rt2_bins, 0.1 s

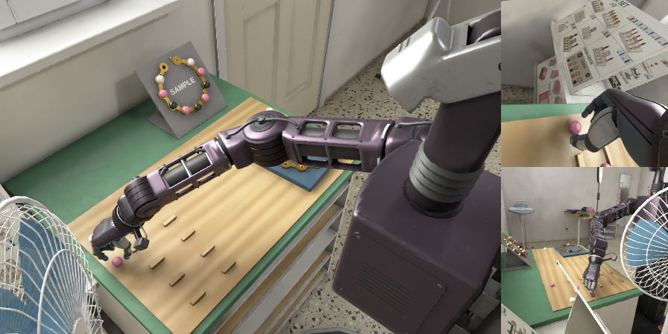R 552 200 34, 0 0 -100, 71 71 0, 20, tips 12 17 105, 13 62 106, 6 36 62, -8 33 55, -18 33 49. Base. Camera 18 370 793, 45 -54 -71, -77 -64 0

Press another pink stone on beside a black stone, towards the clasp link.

0 128 128 125 128 128 128 192 128 128 128 128 128 128 128 128 128 128 128 128 128 128 128 128 128 128
